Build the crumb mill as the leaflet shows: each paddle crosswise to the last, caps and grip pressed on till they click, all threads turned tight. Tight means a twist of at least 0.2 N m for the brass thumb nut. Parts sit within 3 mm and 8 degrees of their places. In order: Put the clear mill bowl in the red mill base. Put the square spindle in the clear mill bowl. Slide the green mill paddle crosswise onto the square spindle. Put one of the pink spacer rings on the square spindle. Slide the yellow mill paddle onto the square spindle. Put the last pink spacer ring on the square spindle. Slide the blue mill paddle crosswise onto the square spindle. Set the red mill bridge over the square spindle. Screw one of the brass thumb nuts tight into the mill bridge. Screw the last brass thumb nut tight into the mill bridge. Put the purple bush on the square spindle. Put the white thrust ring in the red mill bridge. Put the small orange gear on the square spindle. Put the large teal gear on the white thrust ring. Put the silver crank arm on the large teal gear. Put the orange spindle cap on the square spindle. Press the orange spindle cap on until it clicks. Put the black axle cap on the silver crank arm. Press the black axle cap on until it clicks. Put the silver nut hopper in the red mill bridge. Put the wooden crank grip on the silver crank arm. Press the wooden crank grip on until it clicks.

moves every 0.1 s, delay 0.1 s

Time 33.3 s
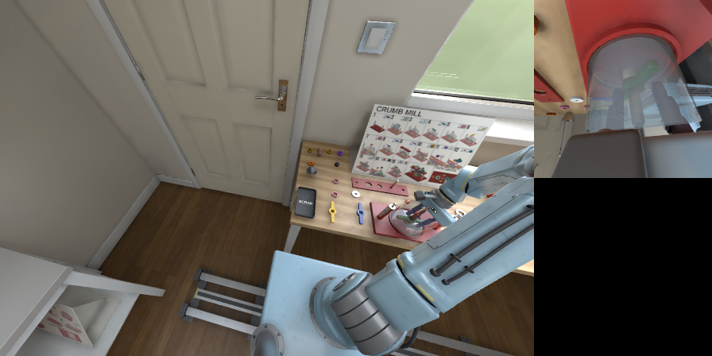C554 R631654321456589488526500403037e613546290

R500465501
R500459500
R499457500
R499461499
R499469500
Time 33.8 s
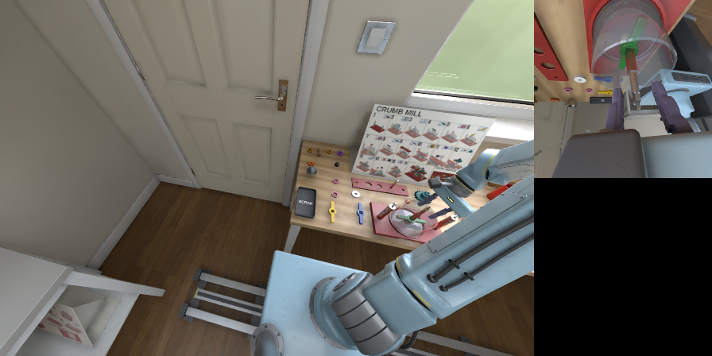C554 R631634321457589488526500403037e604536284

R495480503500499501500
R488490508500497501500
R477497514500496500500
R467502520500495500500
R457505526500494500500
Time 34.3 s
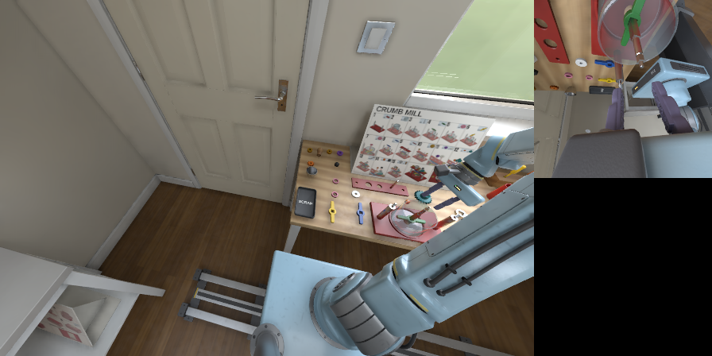C554 R623626326457589487530500405037e598533285

R450508530500493500500
R447513532500492500500
R447521532500492500500e491507523
R451529530500493500500
R453535529500493500500
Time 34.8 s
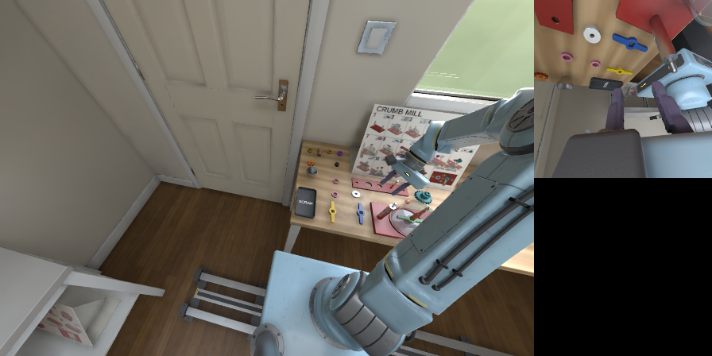C554 R596634342459589480543500410037e591536297

R456537527500494500500
R460536524500495500500
R466532520501495500500
R475526515501496500500
R486520509500498500500
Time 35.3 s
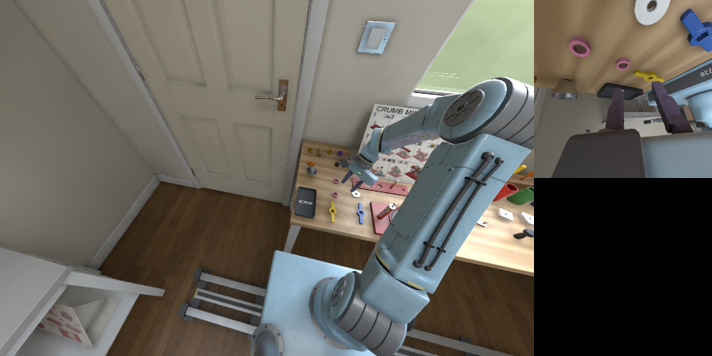C554 R575653354462589476553500415037e588546314

R495516505500499500500
R499510501
R500503500
hold
R500500500
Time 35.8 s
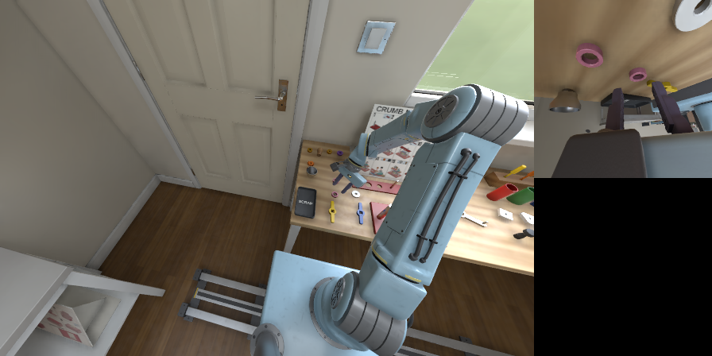C554 R572658356462589476554500416037e588549317

hold
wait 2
R497504496
R495509491
R495512491
R497513493
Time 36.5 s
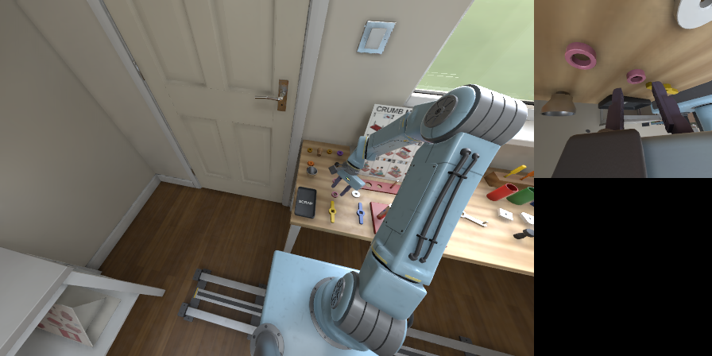C554 R571661354462589476554500416037e588550318

R498512495
R500509497
hold
hold
hold
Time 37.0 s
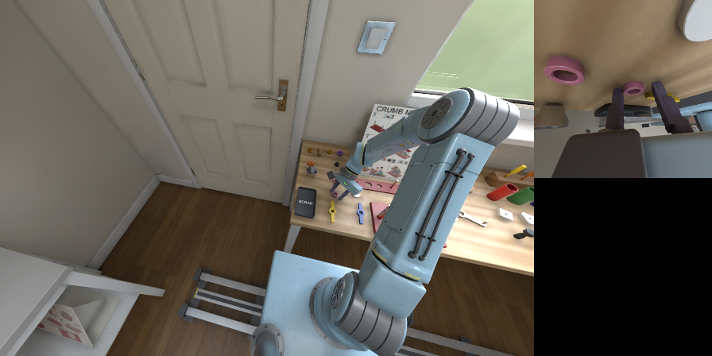C554 R570665352462589476554500416037e589551319

R500500500500500500463
hold
hold
hold
hold
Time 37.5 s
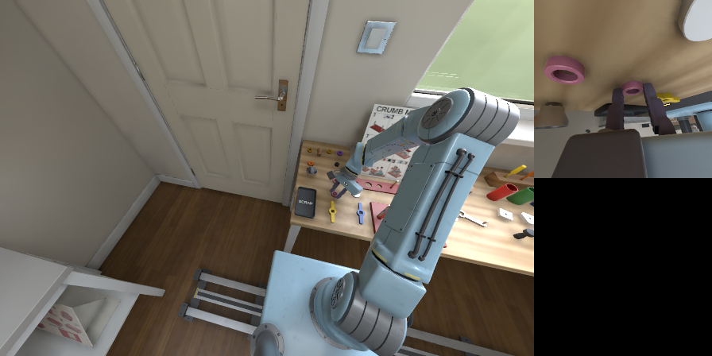C554 R570665352462589476554500416026e589551319

hold
R500496500
R500487500
R501478500
R502471499
